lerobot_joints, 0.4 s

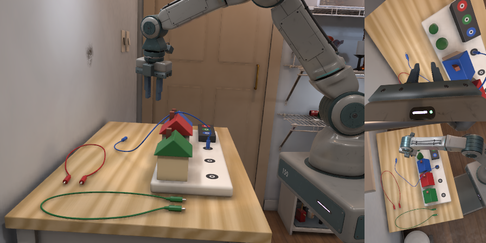R joints 16 32 -16 83 -1 62 -86, 561 -294 182, -1 -17 -99, -84 54 -9, 30. Torso joints 502. Base. Camera 608 735 352, -14 -96 -24, -99 13 5
{"j1.pos": 16.4, "j2.pos": 31.7, "j3.pos": -15.8, "j4.pos": 82.9, "j5.pos": -0.7, "j6.pos": 61.9, "j7.pos": -86.3, "grip.pos": 27, "t1.pos": 501.6, "forward.pos": 0.0, "left.pos": 0.0, "turn_left.pos": 0.0}

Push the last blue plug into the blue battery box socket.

{"j1.pos": 9.8, "j2.pos": 47.1, "j3.pos": -20.4, "j4.pos": 68.2, "j5.pos": -12.4, "j6.pos": 65.0, "j7.pos": -80.6, "grip.pos": 27, "t1.pos": 501.6, "forward.pos": 0.2, "left.pos": 0.0, "turn_left.pos": 0.0}
